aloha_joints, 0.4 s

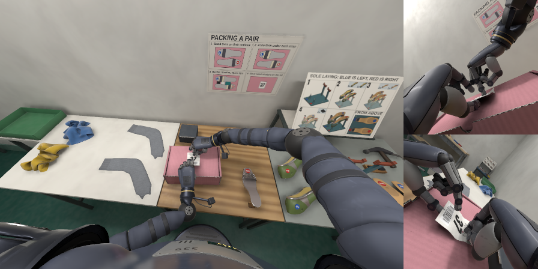R joints 73 10 -121 58 0 37 67, 512 87 124, -4 38 -93, -10 92 38, 0, tips 21 44 80, 17 46 124, 6 44 75, -10 40 66, -22 38 60. L joints -4 19 -55 94 -95 -65 115, 448 87 139, 85 4 -52, -51 -17 -84, 8, tips 15 -30 125, 15 -63 126, 6 -43 74, -10 -40 66, -21 -40 59. Torso joints 862. Base. Head 6 50. Camera 125 7 768, 64 6 -77, 10 -100 0
[-0.077, 0.337, -0.963, 1.645, -1.660, -1.141, 2.009, 0.08, 0.015, -0.030, 0.125, 0.015, -0.063, 0.126, 0.006, -0.043, 0.074, -0.010, -0.040, 0.066, -0.021, -0.040, 0.059, 1.266, 0.166, -2.116, 1.009, 0.002, 0.639, 1.164, 0.00, 0.021, 0.044, 0.080, 0.017, 0.046, 0.124, 0.006, 0.044, 0.075, -0.010, 0.040, 0.066, -0.022, 0.038, 0.060, 0.862, 0.000, 0.000, 0.000, 0.099, 0.879]

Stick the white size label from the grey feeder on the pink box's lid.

[-0.086, 0.340, -0.966, 1.654, -1.665, -1.146, 2.007, 0.08, 0.016, -0.030, 0.125, 0.015, -0.063, 0.126, 0.006, -0.044, 0.074, -0.010, -0.040, 0.066, -0.021, -0.039, 0.059, 1.259, 0.161, -2.119, 1.000, 0.000, 0.638, 1.162, 0.00, 0.021, 0.045, 0.080, 0.016, 0.050, 0.125, 0.006, 0.044, 0.075, -0.010, 0.040, 0.066, -0.022, 0.038, 0.059, 0.861, 0.000, 0.000, 0.000, 0.097, 0.879]
